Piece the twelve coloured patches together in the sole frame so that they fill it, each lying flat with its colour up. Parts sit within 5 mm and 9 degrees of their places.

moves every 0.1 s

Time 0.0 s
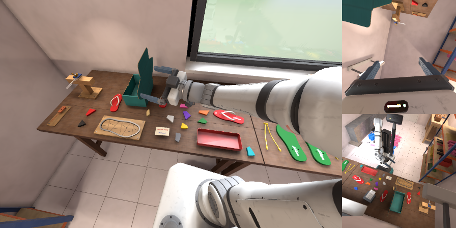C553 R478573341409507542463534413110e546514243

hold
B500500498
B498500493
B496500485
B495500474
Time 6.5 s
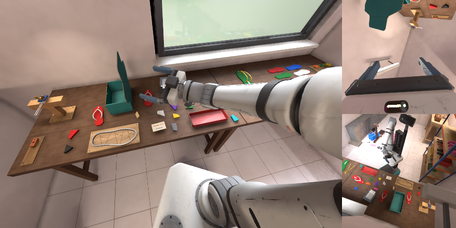C553 R477572341409507541464534413110e547514242

R495505508 B498498598
B498497595
B501502590
B500498582
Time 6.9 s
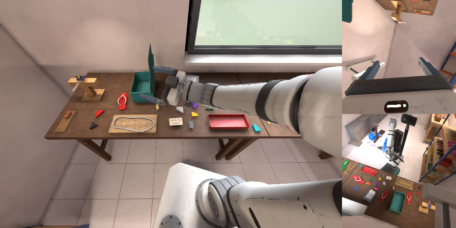C553 R478574341409508541464533413110e548514241

R504498497 B498496577
B500499572
B498498567
B498496560
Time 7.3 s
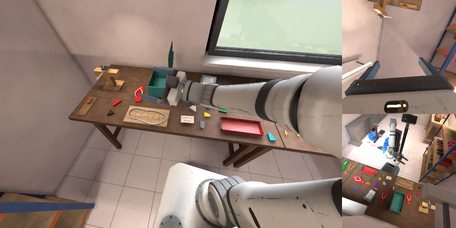C553 R478573341409507541464534413110e546514243

B500499553
R498503505 B500498546
B499497538
B500498531
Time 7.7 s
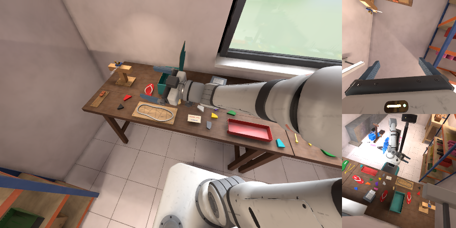C553 R478573341409507541464534413110e546514244

R499501502500501500500 B500498522
hold
R502499499
hold
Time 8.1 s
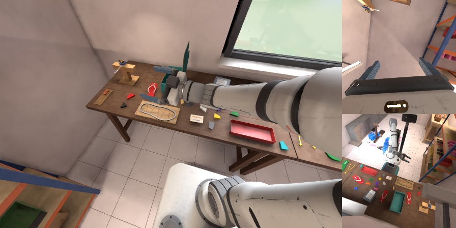C553 R478573341409507542463534414110e546514243

hold
hold
hold
hold
hold
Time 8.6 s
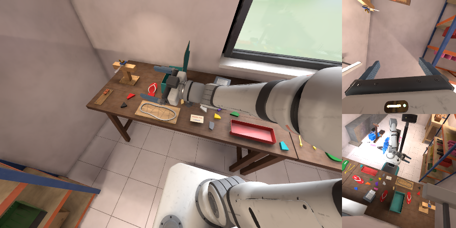C553 R478573341409507542463534414110e546514243

R499501501500500497460 B500500500
R497503502500500492460
R495506503500500486460
R494509505500500481461
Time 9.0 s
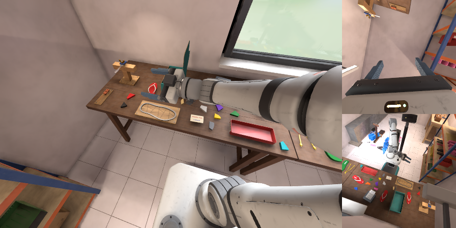C553 R477575342411520541468539413085e547514241

R492512507501500475500
R491514509502499471500
R490514509503497469500
R490515510503496469500
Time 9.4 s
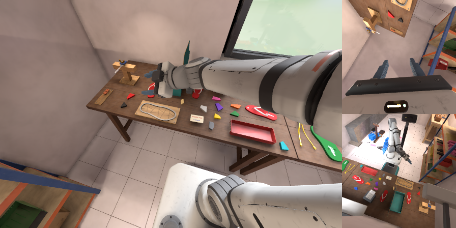C553 R473580346425553540489550414060e548515241

R489516512503494469500
R488517513504492469500
R486519516505489468500
R482521518506486468500
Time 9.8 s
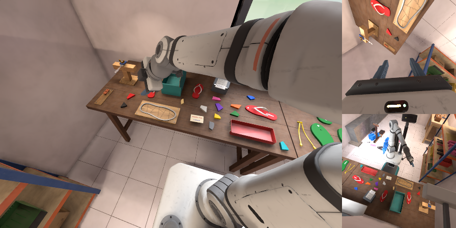C553 R467587352450579536524553419060e544514253

R478523521507482470500
R475524523508478473500
R472525524509475477500
R468526526509473482500
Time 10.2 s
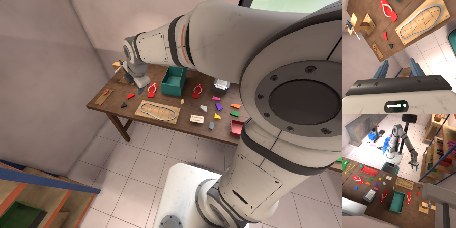C553 R456598361470589533566545440060e530516270

R466528527509472486500
R465529527510471489500
R465530527511470491500
R464530526511470492500
